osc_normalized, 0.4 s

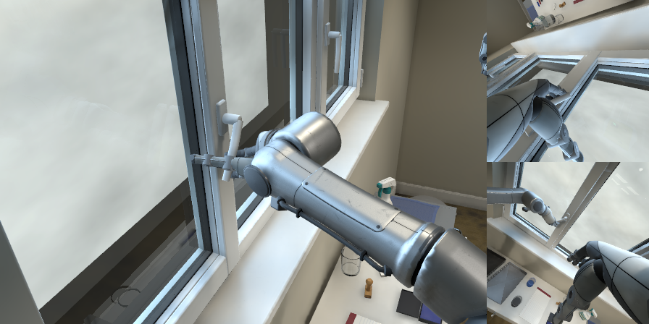R 403 -282 1727, 0 1 -100, 100 0 0, 104, tips 9 -10 133, 25 112 135, 7 113 135, -11 113 131. L 876 -67 1567, 98 15 -16, -3 83 56, 104, tips 9 10 133, 28 -122 131, 7 -114 135, -11 -117 130. Camera 489 510 1967, 42 -76 -50, -89 -46 -6

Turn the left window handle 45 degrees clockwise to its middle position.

[-0.003, -0.003, 0.006, 0.000, 0.000, -0.002, -1.00, 0.000, 0.000, 0.000, 0.000, 0.000, 0.000, 0.000, 0.000, 0.000, 0.000, 0.000, 0.000, 0.004, 0.012, 0.045, 0.082, 0.004, 0.007, -0.82, 0.000, 0.000, 0.000, -0.008, -0.005, 0.001, -0.005, 0.009, 0.001, -0.006, 0.020, 0.005]
